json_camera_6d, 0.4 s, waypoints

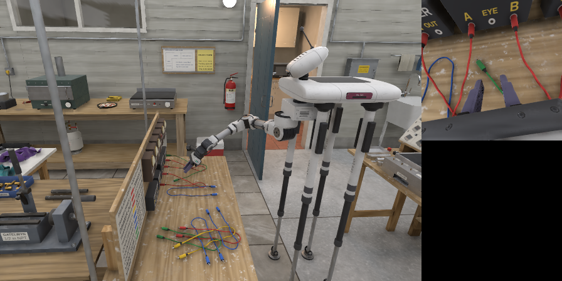R -167 194 1713, -65 75 16, -18 -35 92, 32. Base. Camera 889, 1 -93 -37
{"arm": {"position": [-0.167, 0.194, 1.713], "rotation": [-0.742, -0.567, -0.359, -0.178, -0.350, 0.920], "gripper": 0.032}, "base": [0.000, 0.000, 0.000]}

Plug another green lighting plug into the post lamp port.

{"arm": {"position": [-0.222, 0.241, 1.698], "rotation": [-0.609, -0.455, -0.650, -0.582, -0.301, 0.756], "gripper": 0.032}, "base": [0.000, 0.000, 0.000]}
